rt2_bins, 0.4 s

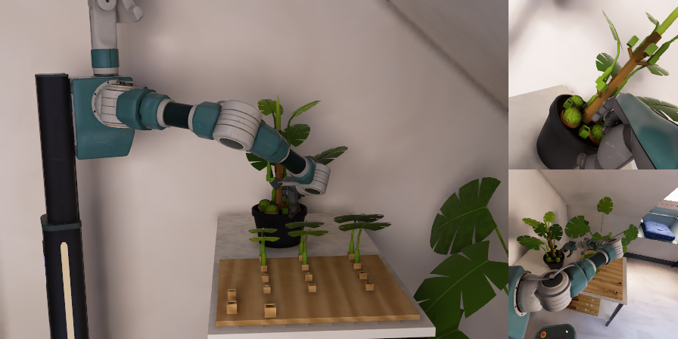R 540 -126 137, 4 50 -87, 8 86 50, 37, tips 14 11 124, 15 83 125, 7 44 74, -10 41 65, -22 39 60. Base. Camera -196 -1810 594, 35 92 -19, 93 -36 -2

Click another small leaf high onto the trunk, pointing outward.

0 123 118 140 131 125 106 201 128 136 128 128 118 128 128 128 128 128 128 128 128 128 128 128 128 128
